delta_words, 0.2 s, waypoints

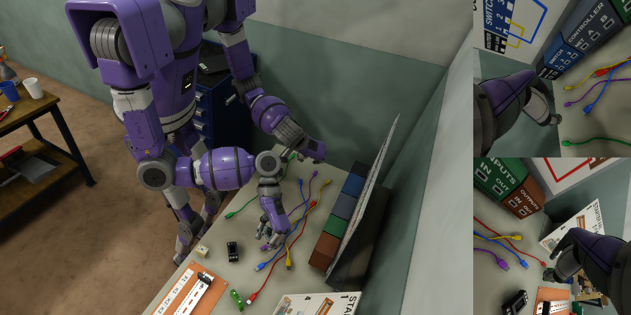R 95 736 417, -38 88 -28, 63 2 -78, 17, tips 15 24 124, 16 67 125, 6 44 74, -10 40 66. L 276 740 741, 6 88 46, -98 -3 18, 20, tips 15 -21 125, 16 -68 125, 6 -44 74, -10 -40 66. Base. Camera 1526, 2 70 71, 100 -2 0

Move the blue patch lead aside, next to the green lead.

R left 2 down 42 near 13 tipnear 4 cw 3 tipleft 4 close 4t500504500i500499500m500500501r500500501 L left 11 down 38 near 4 tipaway 6 ccw 4 tipright 2 close 10t500491499i500506499m500500499r500500499 B500500500
